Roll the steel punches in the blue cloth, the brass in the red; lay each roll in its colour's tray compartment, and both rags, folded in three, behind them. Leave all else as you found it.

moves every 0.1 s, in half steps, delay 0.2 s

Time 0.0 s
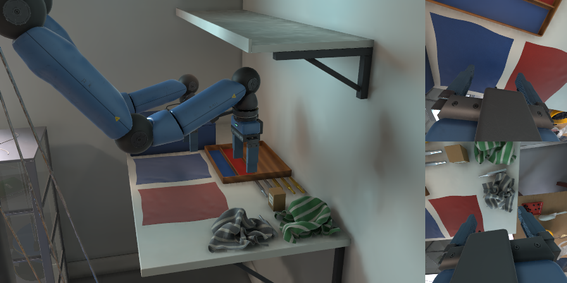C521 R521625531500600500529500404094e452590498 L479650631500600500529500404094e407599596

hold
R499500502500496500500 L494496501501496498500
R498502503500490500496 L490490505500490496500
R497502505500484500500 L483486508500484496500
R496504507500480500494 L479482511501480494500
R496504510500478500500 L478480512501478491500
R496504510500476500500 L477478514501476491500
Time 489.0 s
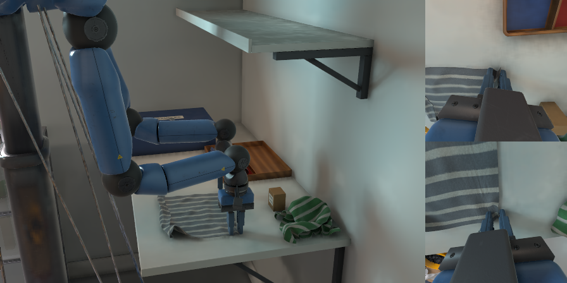C521 R515679529499600500598501518010e443618496 L509679590499600500600501497010e429614594

R489506498 L490506501
R489506498499498502503 L490506501499500502504
hold
hold
R497506498500500500495 L497506501500500500495
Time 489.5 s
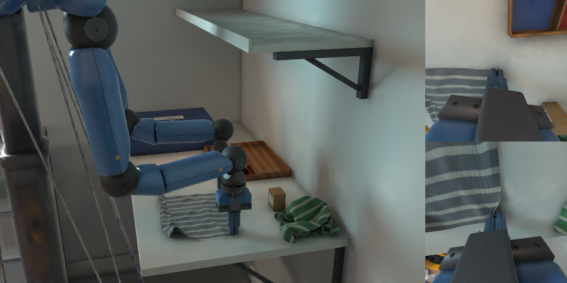C521 R513679529499600500598501518005e441618495 L507679590499600500600501497004e428615594

hold
hold
hold
L497506501
hold
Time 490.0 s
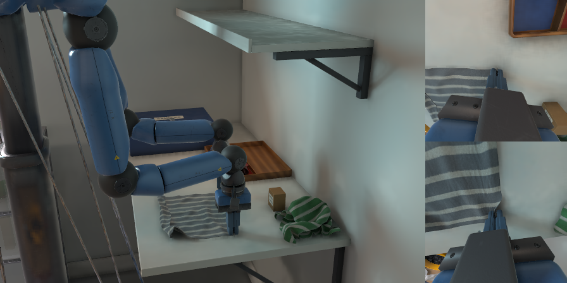C521 R513679529500600500598500518001e441618495 L507679590500600500600500497002e428615594

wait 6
R506500501 L503500502501498503500
R514496504 L508496505502494501500
R523494505 L517494506500492500500
R528496508500498500500 L520496506500492500500
R530498509 L521498508500492500500
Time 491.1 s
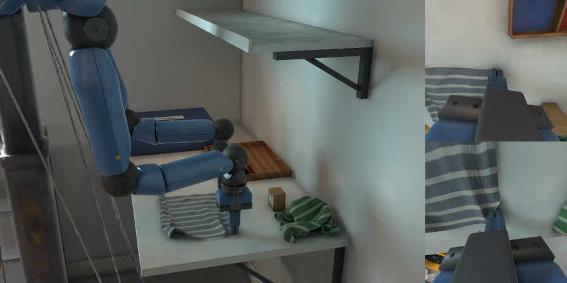C521 R516678530499600500598501518001e444618496 L509679591499600500600501500002e429615594

R532498509 L521498508501490498500
R532498509 L524498508501490498500
R534498510500498500500 L524498508500490500500
R536498511 L525498509500490500500
R533500511501498498500 L525500509500490500500
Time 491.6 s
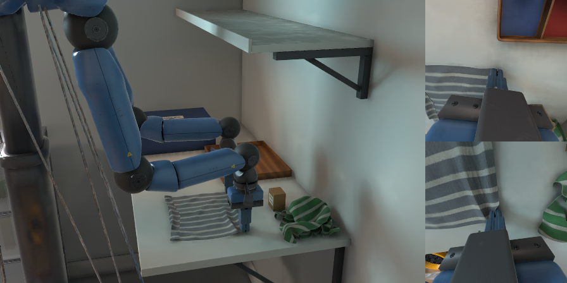C521 R525678532499600500598501520001e452616500 L515678593499600500600501509002e436612595

R531500510 L524500508501490498500
R530498509 L520498506501490498500
R528498508 L520498506500492500500
R524498508500498500500 L517500506500494500500
R520500506 L514500504500494500500
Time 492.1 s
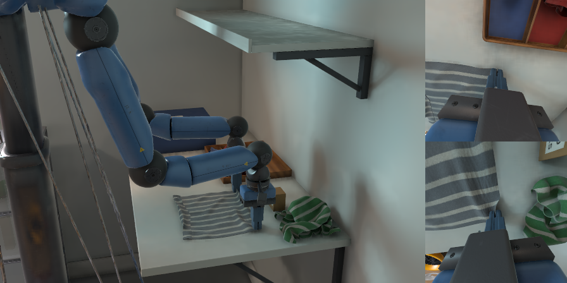C521 R533678535500600500598500521001e460614503 L521678595500600500598500517002e442610595

R514500504 L510500504500494500500
R508498503
L502498501
L500498500
hold
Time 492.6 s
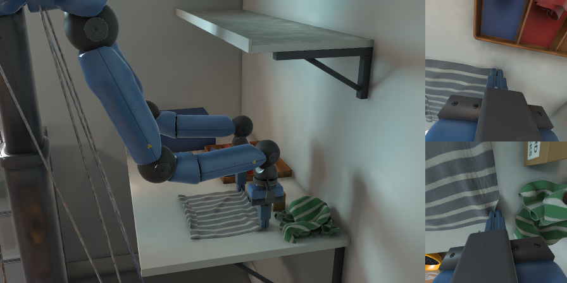C521 R537678536500600500598500521001e464613505 L524678596500600500598500521002e445609596

hold
R498492499 L498492499
R496484500499500497500 L496484500499500497500
R494478499 L494476499
R491474499 L489474498501500498500
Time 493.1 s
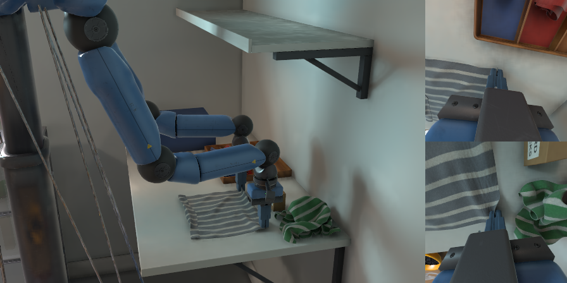C521 R536676536500600500598500521001e463613504 L524676596500600500598500521002e443609596

R488472497501500498500 L488472497501500498500
R482472496 L484472495
R477472495499500497500 L478472493501500498500
R474472493500500496500 L473474495500500496500
R468478491500500496500 L468478494500500496500
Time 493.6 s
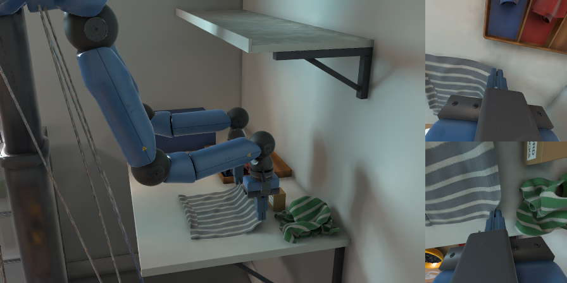C521 R533669535502600500598498521001e458615502 L520669595502600501598498521002e438612595

R465482492501500494500 L465482492500500496500
R465486492501500494500 L463486491501500494500
R463492491501500494500 L463492491503500492500
R463498491501500494500 L463498491501498494500
R465504492501500494500 L465504492501498494500
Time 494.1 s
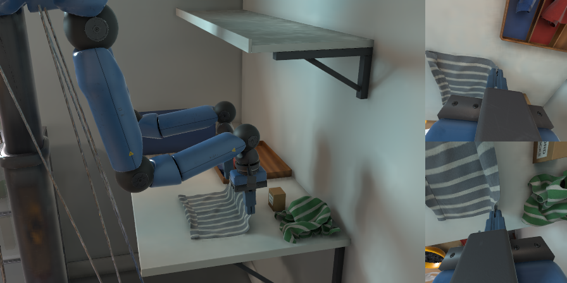C521 R524664533508600501597492521001e447617498 L511664593508600502597492521002e426616595

R468508491501500494500 L468508491501500494500
R469512493501500494500 L469512493501500494500
R471514494501500494500 L471516494501500494500
R475518494501500494500 L473518495501500494500
R477520495501500494500 L477518495501500494500
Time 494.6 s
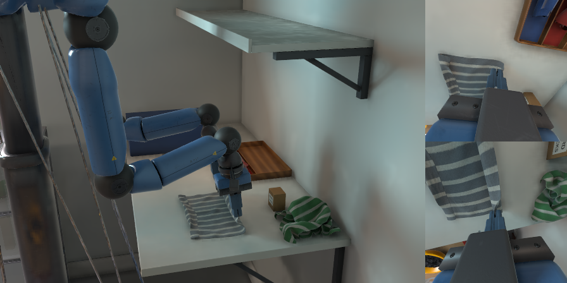C521 R514667531514599503597486521001e435618492 L501667591514599503597486521002e414618595

R480522494501500494500 L482520496501500494500
R484524495501500494500 L483524497500500496500
R486524496500500496500 L486526496500500496500
R488522497500500496500 L488524497500500496500
R489520498 L492518497
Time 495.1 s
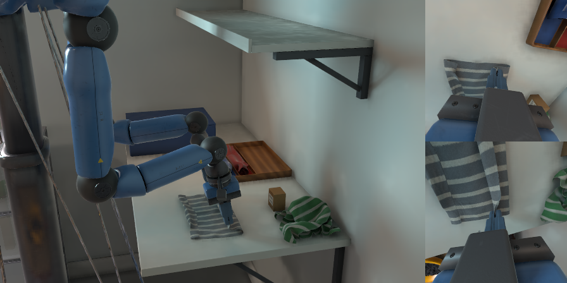C521 R509673529519598504596481521001e428618488 L496673589519598504596481521002e405618595

L494510499
hold
L500500500
hold
R500500500
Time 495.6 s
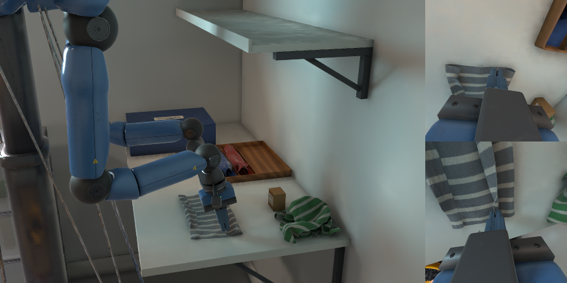C521 R508675529520598504596479521001e426618487 L495676589520598504596480521002e403618595

hold
R500500500501500494500 L500500500501500494500
R500500500503500483500 L500500500503500483500
R497500501506500475500 L498500499506500475500
R496500500506500471500 L496500500506500471500
R496500500505500473500 L496500500506500471500
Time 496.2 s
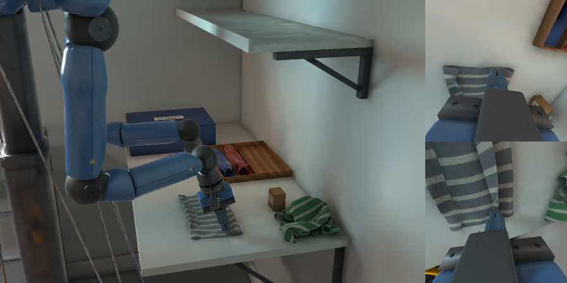C521 R508676529533594507592466520001e421617484 L495676589532594508592467520002e398618596

R497500501505500477500 L497500501505500477500
R497500501504500486510 L498500499502500485510
R497502501501498494506 L498500499501500494505
R497500501501500498510 L497500498501500498509
R496500500500500500500 L495502497
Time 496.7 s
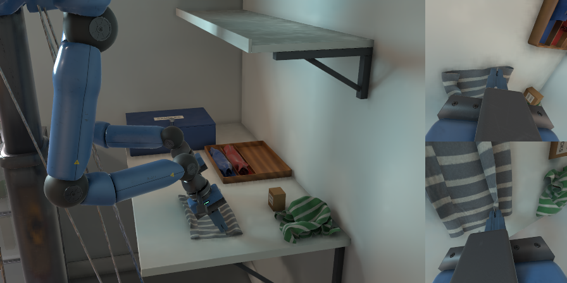C521 R507676529546588510586453519011e415615478 L494676589546588510586453519002e389617598

R493500500500500500505 L492502497500500500514
R491500499 L492500497
R489500498 L489498498499500502500
R487498499499500502500 L485498498
R482494498498500503500 L483496497498500503500
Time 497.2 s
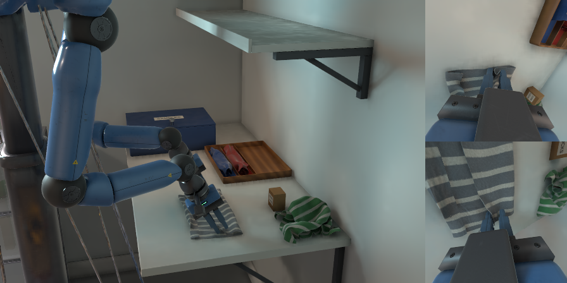C521 R504676529546588510586453519016e413614477 L491676588546588510586453519016e387617599

R479492496499500506500 L480492494500500504500
R477488495498500511503 L478486493498500511503
R476482497497500517500 L478482493497500517500
R479478496495500523505 L482478496495500523500
R480476497495500527500 L482476496494500529500
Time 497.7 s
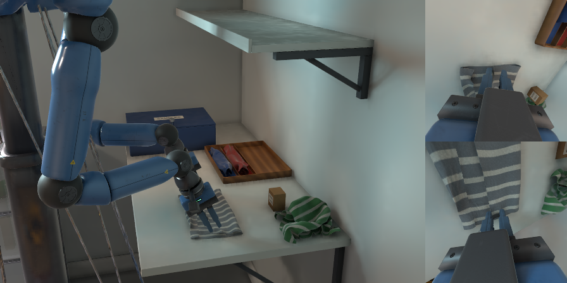C521 R498672528536593508591463520016e413614475 L486672586536593508591463520019e386616600

R480476497494500529508 L480474494494500529505
R480478497494500529500 L478476493495500527500
R479478496495500527500 L479480496495500527503
R477482495494500525500 L479482496494500525500
R480486497494500520505 L480486494495500523500
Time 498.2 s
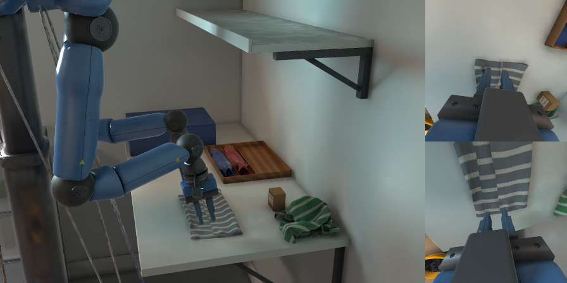C521 R493667527514599503597486521024e419616482 L481667585514599503597486521027e394618597

R485488498497500517500 L484488495497500517500
R489492498497500512500 L489492498498500511500
R496496500 L496496500499500506500
L500498500499500502503
L500500500500500500500
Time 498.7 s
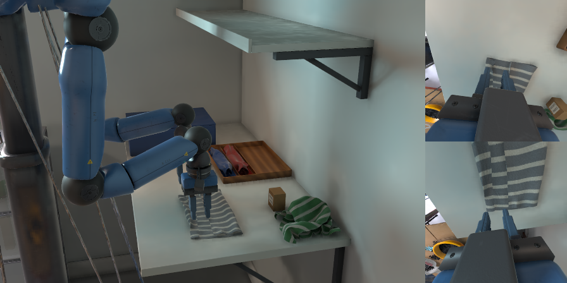C521 R490664527500600500598500522029e423617484 L477664584500600500598500521027e399618596

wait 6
R500500500
hold
hold
R497508498 L497508498
R493518496500500500503 L494518499500500500503
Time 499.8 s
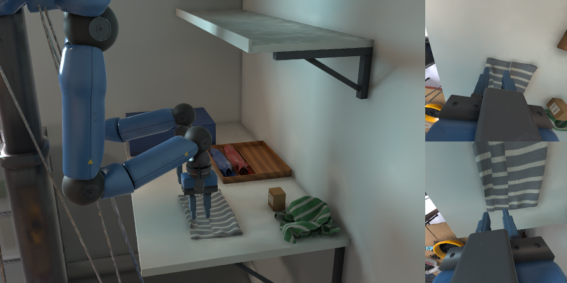C521 R490664527500600500598500522029e423617484 L477664584500600500598500521030e399618596

R490526496 L490526496
R489528498500500500505 L492528495500500500504
R488530497 L492530495
R489530495500500500506 L490530496
R490528496 L490528496
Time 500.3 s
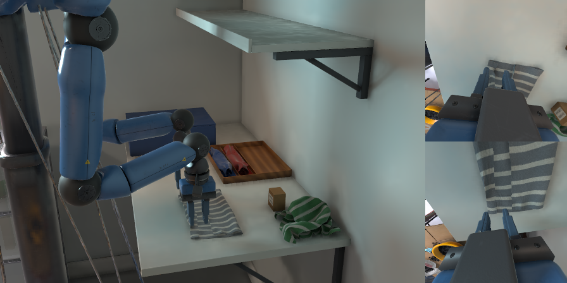C521 R487671526500600500598500522034e420616483 L475671583500600500598500521034e397618597

R492524497 L493524496
R497520498 L497520498
R498516499 L500516500
R500512500 L500512500
R500510500 L500510500
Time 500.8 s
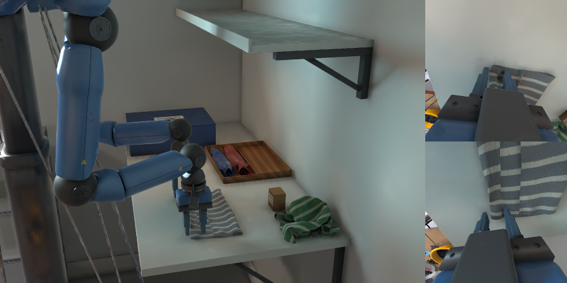C521 R486677525500600500598500522035e419616482 L474677583500600500598500521034e395618597

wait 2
R500500500
hold
R500500500500500500495 L500500500500500500496
R498500499 L498500499
R496498500500500500490 L496500500500500500491
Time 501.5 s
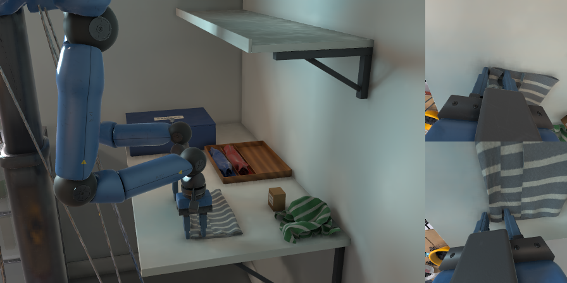C521 R486679525500600500598500522035e419616482 L474679583500600500598500521034e395618597

R494498499 L494498499
R494500499500500500494 L494498499500500500494
R494500499 L494500499
R496500500500500500495 L494500499500500500495
R496500500 L494500499
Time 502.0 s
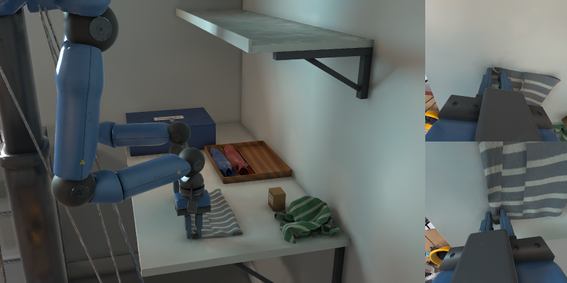C521 R484679525500600500598500522019e418616481 L472679582500600500598500521019e394618597

R494500499500500500495 L494500499500500500495
R494500499 L494500499
R494500499500500500496 L494500499500500500495
R494498499 L494500499
R494500499 L496500500
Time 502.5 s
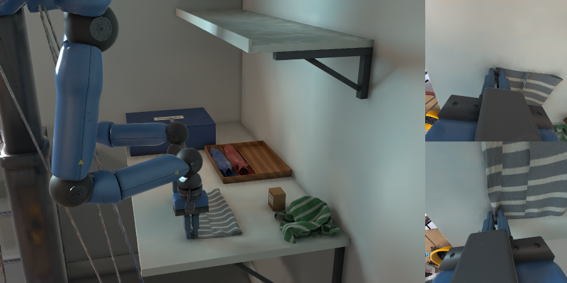C521 R483679525500600500598500521008e417616480 L471679582500600500598500521010e392617598

L497500501
hold
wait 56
R500494500 L500496500
R502488501501500503500 L500490500
R504486500 L502486501499500502500
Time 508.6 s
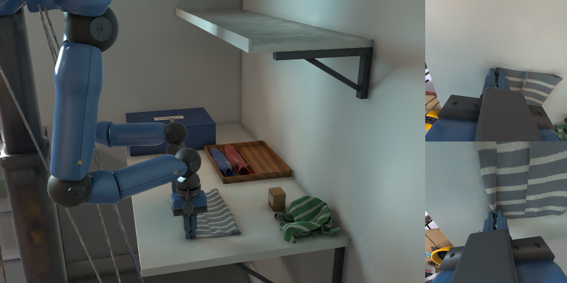C521 R482679524500600500598500522008e416615479 L470679582500600500598500521009e392617598

R507484500 L504484500501500503495
R509482501499500502500 L508482503501500503500
R512480503 L512480503499500502500
R517478503498500503500 L514478504498500503500
R521478504500500504500 L520478506500500504500
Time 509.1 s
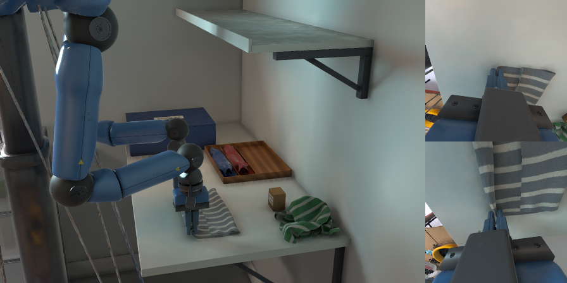C521 R484674525499600500598502522008e418616481 L472674582498600500598502521003e394618597

R525482506499500506500 L526482507500500504500
R529484506497500508500 L529484506500500507500
R533486507497500508500 L533486507499500509500
R536490506499500509500 L535490508498500511500
R536498506498500511500 L537496509498500511500
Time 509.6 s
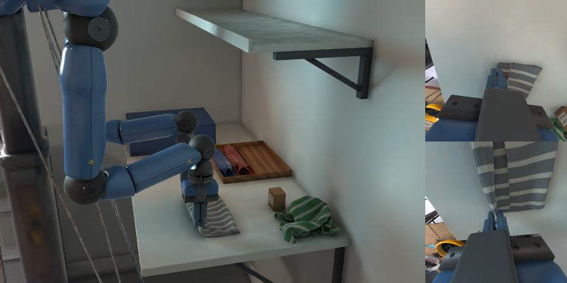C521 R491669526492600498597508522008e427618488 L479669584492600499597508521003e404618595

R535502508496500510500 L537502509498500511500
R535506508496500510500 L533506507498500511500
R532508506498500511500 L531508507498500511500
R527510505498500511500 L528510508496500510500
R523512505498500511500 L523512505497500508500
